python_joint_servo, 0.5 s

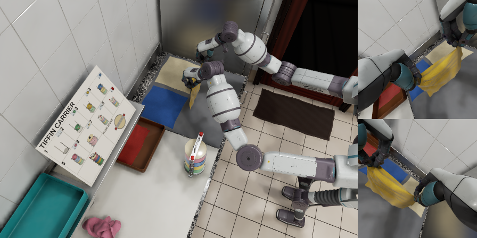R joints 88 18 -19 75 30 -93 5, 945 -228 246, -1 1 -100, 98 17 -1, 0, tips 23 58 151, 30 74 154, 6 55 152. L joints 102 13 -55 71 42 -83 34, 943 -35 246, 0 0 -100, -98 17 0, 0, tips 22 -53 150, 30 -65 153, 6 -65 153. Torso joints 446. Base. Camera 624 895 1519, 20 -47 -86, -92 -40 0
right.servo_j([1.528, 0.322, -0.330, 1.313, 0.529, -1.627, 0.090])
right.gripper.move(0.000)
right.move_thumb(0.023, 0.058, 0.151)
right.move_index(0.030, 0.074, 0.154)
right.move_middle(0.006, 0.055, 0.152)
left.servo_j([1.780, 0.223, -0.958, 1.233, 0.736, -1.454, 0.601])
left.gripper.move(0.000)
left.move_thumb(0.022, -0.053, 0.150)
left.move_index(0.030, -0.065, 0.153)
left.move_middle(0.006, -0.065, 0.153)
torso.move(0.446)
base.move(0.000, 0.000, 0.000)

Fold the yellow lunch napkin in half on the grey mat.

right.servo_j([1.548, 0.309, -0.337, 1.241, 0.520, -1.578, 0.067])
right.move_thumb(0.025, 0.076, 0.143)
right.move_index(0.030, 0.064, 0.150)
right.move_middle(0.007, 0.052, 0.151)
left.servo_j([1.785, 0.198, -0.958, 1.158, 0.727, -1.410, 0.568])
left.move_thumb(0.024, -0.068, 0.144)
left.move_index(0.029, -0.054, 0.148)
left.move_middle(0.007, -0.061, 0.151)
